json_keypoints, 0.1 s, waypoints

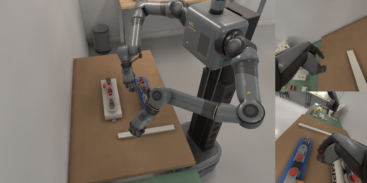R 429 -134 106, -22 11 -97, 50 87 -1, 10, tips 16 33 123, 25 59 125, 6 60 124, -14 42 56. L 561 200 155, 0 1 -100, -99 -17 0, 13, tips 16 -26 123, 25 -67 125, 6 -44 75, -13 -40 66. Base. Camera 821 764 1012, -30 -66 -69, -90 43 -2
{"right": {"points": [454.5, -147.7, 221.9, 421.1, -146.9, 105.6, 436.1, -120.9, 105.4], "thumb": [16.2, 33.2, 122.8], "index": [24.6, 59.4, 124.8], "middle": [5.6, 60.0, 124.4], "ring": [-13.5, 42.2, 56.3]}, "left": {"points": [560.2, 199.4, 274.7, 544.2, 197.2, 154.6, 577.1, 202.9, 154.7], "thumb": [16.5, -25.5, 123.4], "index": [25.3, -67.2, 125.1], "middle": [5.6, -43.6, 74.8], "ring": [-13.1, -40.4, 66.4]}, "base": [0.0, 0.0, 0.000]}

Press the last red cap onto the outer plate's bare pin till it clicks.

{"right": {"points": [432.0, -110.4, 210.5, 399.8, -112.0, 94.5, 405.6, -92.9, 94.3], "thumb": [19.6, 58.5, 113.1], "index": [23.7, 44.9, 119.5], "middle": [5.6, 47.2, 118.7], "ring": [-13.4, 42.2, 56.2]}, "left": {"points": [560.0, 200.3, 274.5, 544.3, 197.5, 154.4, 577.3, 203.2, 154.7], "thumb": [16.4, -26.2, 123.7], "index": [25.2, -66.5, 125.3], "middle": [5.6, -43.5, 74.8], "ring": [-13.3, -40.4, 66.5]}, "base": [0.7, 0.0, 0.000]}
